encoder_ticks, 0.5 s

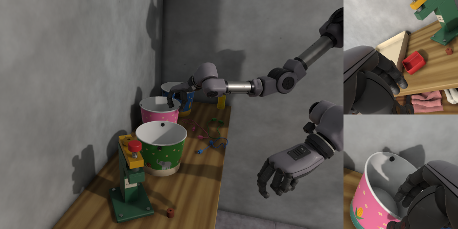R joints 43 -5 50 -42 -65 59, 707 -308 155, 11 -12 -99, 66 -73 16, 32, tips 15 23 124, 23 70 125, 5 70 125, -11 40 66, -27 38 59. L joints 20 8 102 6 -76 3, 598 318 193, 16 1 -99, -99 -3 -16, 26, tips 15 -27 124, 22 -68 125, 5 -67 125, -11 -40 66, -27 -38 59. Torso joints 536. Base. Camera 958 794 627, -19 -89 -41, -98 19 4
2537,1986,2614,1567,1303,2718,32,15,23,124,23,70,125,5,70,125,-11,40,66,-27,38,59,2277,2139,3210,2119,1183,2082,26,15,-27,124,22,-68,125,5,-67,125,-11,-40,66,-27,-38,59,536,0,0,2048

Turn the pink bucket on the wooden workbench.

2533,1988,2575,1554,1337,2751,31,15,23,124,22,70,125,5,70,125,-11,40,66,-27,38,59,2277,2139,3210,2119,1183,2082,26,15,-27,124,22,-69,125,5,-67,125,-12,-40,65,-27,-38,59,536,0,0,2048
